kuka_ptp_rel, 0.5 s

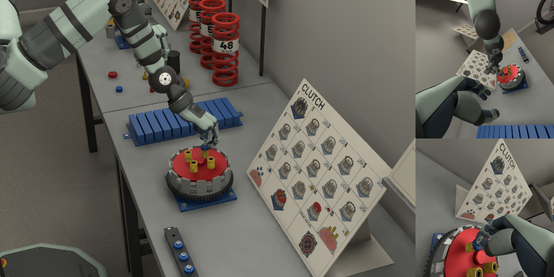R joints 127 -1 22 110 48 9 49, 520 -217 124, 5 -4 -100, 73 -68 6, 0, tips 20 41 99, 19 50 105, 5 50 104, -8 35 48. L joints 139 28 30 117 -6 -11 -54, 459 31 252, -5 -26 -97, -51 84 -20, 29, tips 13 -18 105, 20 -60 105, 5 -60 106, -8 -34 55. Torso joints 698. Base. Camera 95 -1469 1054, 27 78 -57, 94 -33 -1

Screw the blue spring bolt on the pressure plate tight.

R: PTP_REL {A1 -0.16, A2 -0.03, A3 -0.05, A4 -0.35, A5 -0.07, A6 -0.16, A7 -0.21}
R: GRIP(36.8)
R: SET_thumb({thumb_x -3.7, thumb_y -16.3, thumb_z 1.0})
R: SET_index({index_x 0.0, index_y 7.3, index_z -0.3})
R: SET_middle({middle_x 0.0, middle_y 5.8, middle_z 0.5})
R: SET_ring({ring_x 0.0, ring_y -0.9, ring_z 5.3})
L: PTP_REL {A1 -0.21, A2 -0.07, A3 0.01, A4 -0.33, A5 -0.06, A6 -0.19, A7 0.00}
L: GRIP(29.0)
